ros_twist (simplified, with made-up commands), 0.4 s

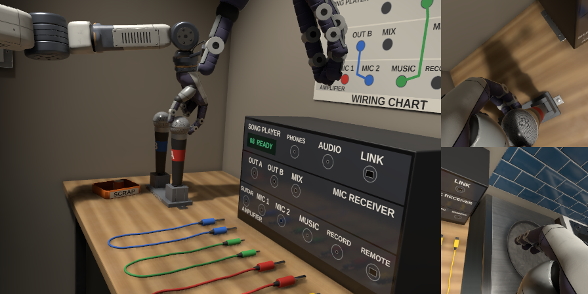R 643 -2 350, 0 0 -100, 100 0 0, 96, tips 15 -12 123, 21 106 124, 4 106 125, -13 107 122, -28 104 102. L 527 599 215, -42 -20 -88, -73 -50 46, 46, tips 15 -16 124, 24 -77 126, 6 -76 125, -10 -42 56, -22 -42 51. Camera 583 -385 334, 5 98 -17, 100 -4 6

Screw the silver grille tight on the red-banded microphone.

right_twist: {linear: {x: 0.000, y: 0.000, z: 0.000}, angular: {x: 0.00, y: 0.00, z: 0.00}}
right_gripper: {position: 0.096}
right_thumb: {thumb_x: 0.000, thumb_y: 0.000, thumb_z: 0.000}
right_index: {index_x: 0.000, index_y: 0.000, index_z: 0.000}
right_middle: {middle_x: 0.000, middle_y: 0.000, middle_z: 0.000}
right_ring: {ring_x: 0.000, ring_y: 0.000, ring_z: 0.000}
right_little: {little_x: 0.000, little_y: 0.000, little_z: 0.000}
left_twist: {linear: {x: 0.000, y: -0.006, z: 0.002}, angular: {x: 0.00, y: 0.00, z: -2.12}}
left_gripper: {position: 0.031}
left_thumb: {thumb_x: 0.000, thumb_y: 0.000, thumb_z: 0.000}
left_index: {index_x: 0.000, index_y: 0.000, index_z: 0.000}
left_middle: {middle_x: 0.000, middle_y: 0.000, middle_z: 0.000}
left_ring: {ring_x: 0.000, ring_y: 0.000, ring_z: 0.000}
left_little: {little_x: 0.000, little_y: 0.000, little_z: 0.000}
